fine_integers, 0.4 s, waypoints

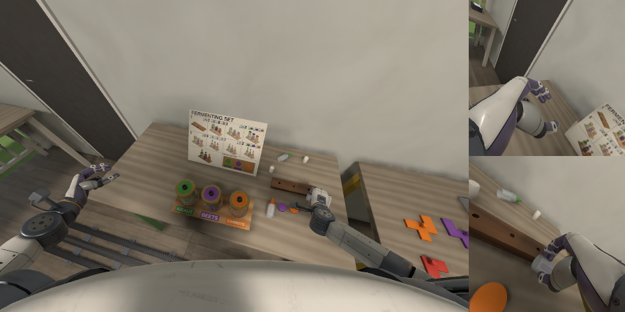R 432 -378 40, 27 -20 -94, 85 -41 33, 28, tips 15 26 124, 23 70 125, 7 69 125, -9 41 58, -21 39 53. L 438 460 275, 75 -57 -34, -60 -80 0, 45, tips 15 -17 125, 23 -77 125, 6 -76 125, -10 -40 66, -22 -39 60. Base. Head 0 52. Camera 126 0 769, 62 0 -79, 0 -100 0
43174,-37831,3987,23971,14815,1883,2837,1505,2634,12383,2323,6992,12519,661,6949,12494,-947,4059,5760,-2094,3922,5271,43789,45996,27475,21934,-7374,15344,4464,1518,-1704,12469,2348,-7688,12543,638,-7646,12504,-978,-4017,6614,-2156,-3900,5968,0,0,0,-16,9070

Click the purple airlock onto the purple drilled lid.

42934,-31466,9544,24357,16965,4375,1394,1901,6031,10986,2117,5091,11919,551,5148,11794,-1004,4126,5675,-2092,4022,5209,43737,45986,27498,21932,-7374,15347,4460,1532,-1686,12470,2345,-7702,12544,642,-7659,12506,-986,-4005,6677,-2139,-3907,5966,2,8,-2,-13,9070
